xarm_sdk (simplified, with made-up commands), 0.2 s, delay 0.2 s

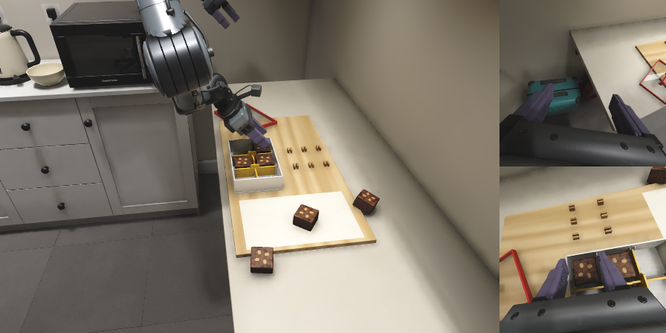R 326 -264 79, 62 -21 -76, -33 -94 0, 52. L 523 385 221, 49 -54 -68, -74 -67 0, 94. Base. Camera -89 -1013 626, 36 71 -61, 89 -45 0
right.set_servo_cartesian([326.2, -263.7, 79.4, -179.7, -40.9, -19.5])
right.set_gripper_position(471)
left.set_servo_cartesian([523.3, 385.4, 221.1, 179.9, -46.9, -47.5])
left.set_gripper_position(850)
base.move(0.0, 0.0, 0.0)

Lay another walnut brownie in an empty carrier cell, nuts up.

right.set_servo_cartesian([325.3, -264.6, 84.1, -179.8, -40.9, -19.5])
left.set_servo_cartesian([523.5, 385.7, 221.0, 179.9, -46.9, -47.5])
